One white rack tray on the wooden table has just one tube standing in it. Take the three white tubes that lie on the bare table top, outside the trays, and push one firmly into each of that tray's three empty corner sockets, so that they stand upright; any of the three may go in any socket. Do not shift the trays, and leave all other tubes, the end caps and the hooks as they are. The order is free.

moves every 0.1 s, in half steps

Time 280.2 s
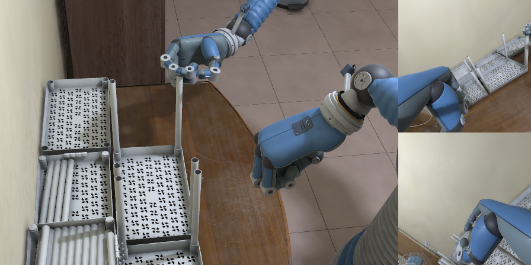C542 R507745584501500400400494499011t530549676i532601678m511570619r482564606e610701713 L554741485500600500599500515000t537430629i532424698m510430620r482435606e654666402

hold
hold
hold
Ri496502502
hold
Ri496503502
hold
Ri495503501
hold
hold
hold
Ri496504501
hold
hold
hold
hold
hold
hold
hold
hold
R506552504
hold
hold
R507552506
hold
hold
hold
Ri496502501
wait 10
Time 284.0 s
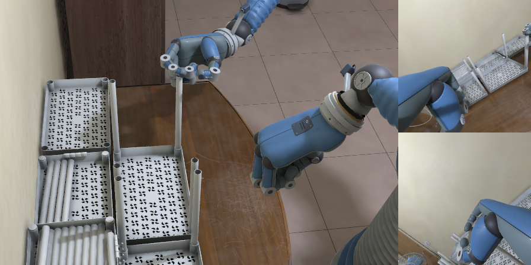C542 R507745584501500400400493499011t530548676i532601678m511570619r482564606e609701713 L554741485500600500599500515000t537430629i532424698m510430620r482435606e654666402

hold
hold
hold
hold
hold
hold
hold
hold
hold
hold
hold
hold
R507552506
hold
hold
hold
hold
hold
Ri495503501
hold
hold
hold
hold
hold
hold
R506552504
hold
hold
hold
hold
hold
hold
hold
hold
Ri496502501
hold
hold
hold
hold
hold
hold
hold
hold
R507552506
hold
hold
hold
hold
Ri495503501
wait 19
R509552505
hold
hold
hold
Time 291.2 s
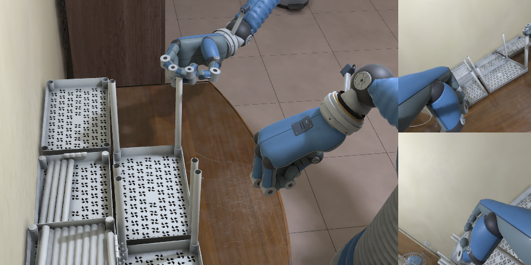C542 R507746584501500400400493499011t530548676i531601678m511570619r482564606e609702713 L554741485500600500599500515000t537430629i532424698m510430620r482435606e654666402

hold
hold
hold
hold
hold
hold
hold
hold
hold
hold
hold
hold
R506552504i496502501
hold
hold
R507552506
hold
hold
hold
hold
hold
hold
hold
hold
hold
hold
hold
hold
hold
hold
hold
hold
hold
hold
hold
Ri496503501
hold
R507552506
hold
hold
hold
hold
hold
hold
hold
hold
hold
hold
hold
hold
hold
hold
hold
hold
R506552504
hold
hold
R507552506i495503501
hold
hold
hold
hold
hold
hold
hold
hold
hold
hold
hold
Ri496502501
hold
hold
hold
hold
hold
hold
hold
hold
hold
hold
hold
hold
hold
R507552506
hold
hold
hold
hold
hold
Ri495503501
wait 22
R507552506
hold
hold
hold
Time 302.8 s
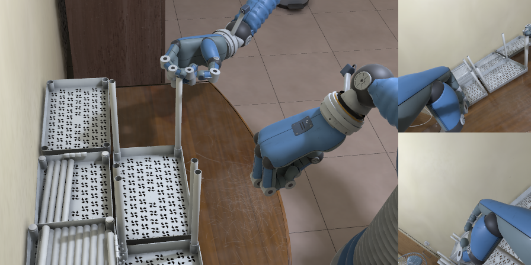C542 R507746584501500400400493499011t530548676i532601678m511570619r482564606e609702712 L554741485500600500599500515000t537430629i532424698m510430620r482435606e654666402

hold
hold
hold
hold
hold
Ri496502501
hold
hold
hold
hold
hold
hold
hold
hold
hold
hold
hold
hold
hold
R507552506
hold
hold
hold
hold
hold
hold
hold
hold
hold
hold
hold
hold
Ri496503500
hold
Ri496503501
R507552506
hold
hold
hold
hold
hold
hold
hold
hold
hold
hold
Ri496502502
hold
hold
hold
hold
hold
hold
hold
Ri496502500
hold
hold
hold
hold
hold
hold
Ri495503501
hold
hold
hold
hold
hold
hold
hold
hold
hold
R507552506
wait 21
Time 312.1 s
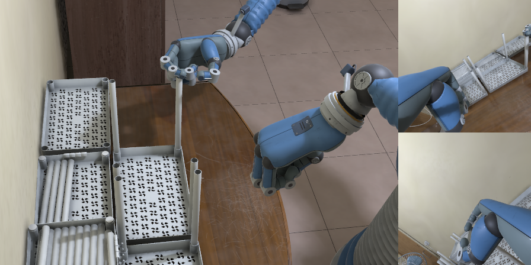C542 R507747584501500400400493499011t530548676i531601678m511570619r482564606e609702712 L554741485500600500599500515000t537430629i532424698m510430620r482435606e654666402

hold
hold
hold
hold
hold
hold
hold
hold
hold
hold
hold
hold
hold
R507552506
Ri496502501
hold
hold
hold
Ri496502502
hold
hold
R508552503
hold
hold
Ri496503500
hold
hold
hold
R507552506
hold
hold
hold
hold
hold
hold
hold
hold
Ri495503501
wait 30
Ri496503502
hold
hold
hold
hold
hold
R508552503
hold
Ri496503500
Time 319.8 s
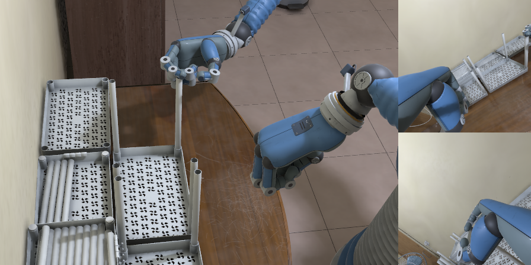C542 R507747584501500400400493499011t530548676i531602678m511570619r482564606e609702712 L554741485500600500599500515000t537430629i532424698m510430620r482435606e654666402

hold
hold
R507552506
hold
hold
hold
Ri496502501
hold
hold
hold
Ri496502502
hold
hold
hold
hold
hold
hold
hold
hold
Ri496503500
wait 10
Ri496502501
R507552506
hold
Ri495502502
hold
hold
hold
hold
hold
hold
Ri496503500
hold
hold
hold
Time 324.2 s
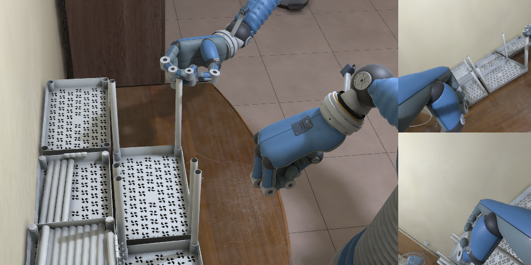C542 R507747584501500400400493499011t530548676i531601678m511570619r482564606e609702712 L554741485500600500599500515000t537430629i532424698m510430620r482435606e654666402

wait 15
Ri495503501
hold
hold
hold
hold
hold
hold
hold
hold
hold
hold
hold
R507552506
hold
hold
hold
Ri496502502
hold
hold
hold
R508552503
hold
Ri496503500
hold
hold
hold
hold
hold
hold
hold
hold
hold
Ri495503501
hold
hold
hold
hold
hold
hold
hold
hold
hold
hold
hold
hold
R507552506i495503502
hold
hold
hold
hold
hold
hold
hold
Ri496503500
hold
hold
